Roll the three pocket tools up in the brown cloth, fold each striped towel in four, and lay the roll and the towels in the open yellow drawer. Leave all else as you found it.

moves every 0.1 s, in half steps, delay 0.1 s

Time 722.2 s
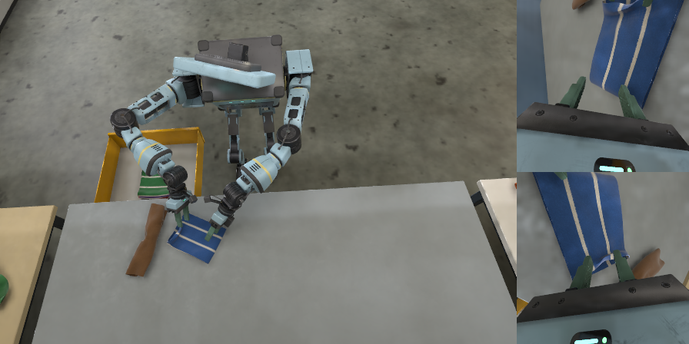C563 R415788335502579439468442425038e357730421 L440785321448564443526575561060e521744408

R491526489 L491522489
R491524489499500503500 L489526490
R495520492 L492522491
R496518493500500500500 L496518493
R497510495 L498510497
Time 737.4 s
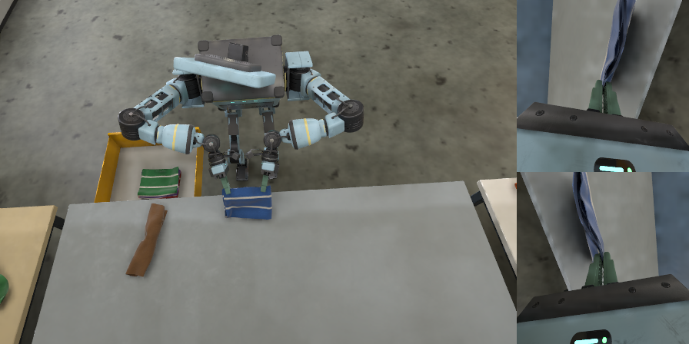C563 R462770364528566431503427432004e371717415 L494771364479566428497573568004e579721422

R500456481523500500500 L501454483523500502500
R501458487523500500500 L501460487524500501500
R501462494522500501500 L500464493523500502500e487476501
R502468499519500500500 L499468498520500502500e487478501
R501472502516500499500 L501470502517498501500
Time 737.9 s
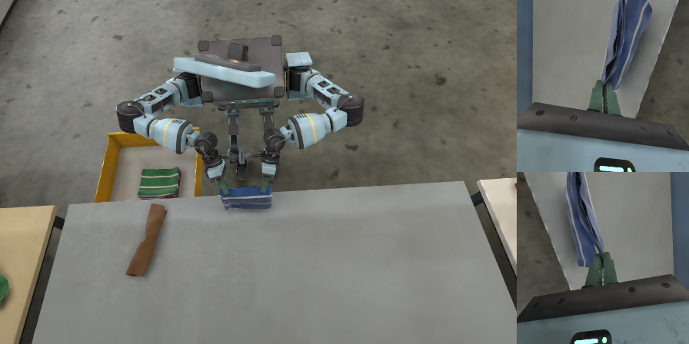C563 R462759360528579446504443418004e373711416 L494759361478579443496557582004e577715423

R499476503514500500500 L499476503514498500500
R499480503513500501500e510486501 L499480503513500501500
R499490503510500501500
L500498500504500500500
L500502500502500499500
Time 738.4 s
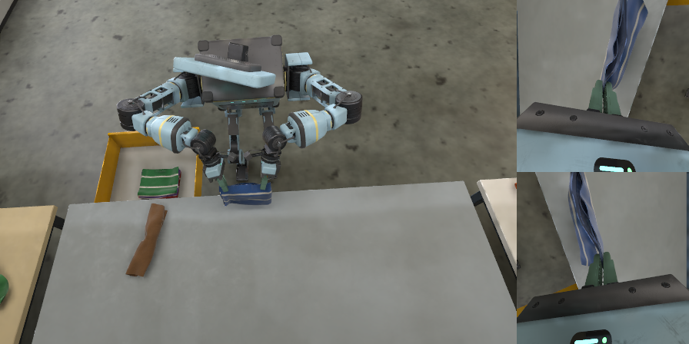C563 R462754361527585455504452412004e375709416 L494755362477585452495548587004e575713422

L500500500
hold
hold
hold
hold
